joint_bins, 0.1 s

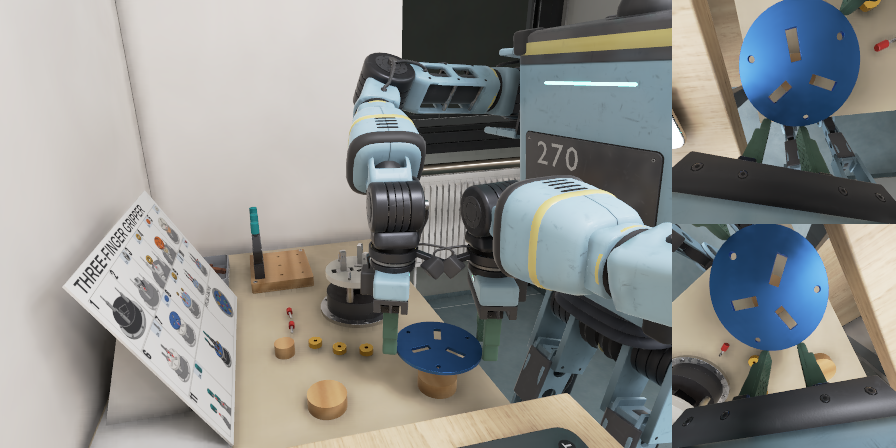R joints 105 0 -122 82 -78 61 103, 430 27 87, 2 -1 -100, 44 90 0, 37. L joints 79 30 -93 122 -109 88 -113, 302 87 86, -2 0 -100, -42 -91 0, 36. Torso joints 520. Base. Camera 663 553 473, -26 -91 -33, -96 29 -4

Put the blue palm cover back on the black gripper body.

134 130 132 131 132 133 129 84 133 128 133 131 136 133 128 83 128 128 128 128
